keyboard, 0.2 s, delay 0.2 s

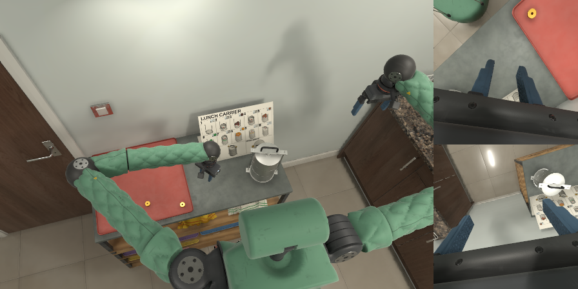R 592 917 699, 0 100 0, -97 0 -23, 110. L -9 1364 624, -8 99 -11, -81 0 59, 36. Base. Camera 1611, 3 86 51, 100 -3 0

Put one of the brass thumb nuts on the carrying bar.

L> a35 f28 s16 i1 q8 l1
